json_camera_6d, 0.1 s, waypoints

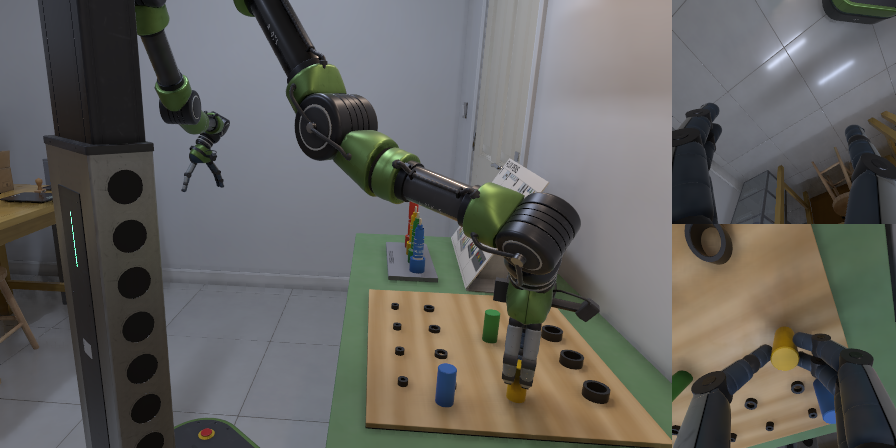R 264 211 682, -2 96 26, -42 23 -88, 20, tips 0 -20 145, 12 18 146, -12 17 146. L -498 -143 1767, -2 97 26, -70 17 -69, 126, tips 0 75 145, 12 -74 147, -12 -74 147. Base. Camera 433, 2 -97 -26
{"right": {"position": [0.264, 0.211, 0.682], "rotation": [0.907, 0.131, -0.400, -0.421, 0.228, -0.878], "gripper": 0.020, "thumb": [0.000, -0.020, 0.145], "index": [0.012, 0.018, 0.146], "middle": [-0.012, 0.017, 0.146]}, "left": {"position": [-0.498, -0.143, 1.767], "rotation": [0.710, 0.199, -0.675, -0.704, 0.168, -0.690], "gripper": 0.126, "thumb": [0.000, 0.075, 0.145], "index": [0.012, -0.074, 0.147], "middle": [-0.012, -0.074, 0.147]}, "base": [0.000, 0.000, 0.000]}

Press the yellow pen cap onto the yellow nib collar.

{"right": {"position": [0.263, 0.156, 0.703], "rotation": [0.907, 0.126, -0.403, -0.422, 0.223, -0.879], "gripper": 0.003, "thumb": [0.000, -0.002, 0.139], "index": [0.012, 0.004, 0.142], "middle": [-0.012, 0.005, 0.142]}, "left": {"position": [-0.498, -0.143, 1.768], "rotation": [0.710, 0.199, -0.676, -0.704, 0.169, -0.690], "gripper": 0.126, "thumb": [0.000, 0.075, 0.145], "index": [0.012, -0.074, 0.147], "middle": [-0.012, -0.074, 0.147]}, "base": [0.000, 0.000, 0.000]}
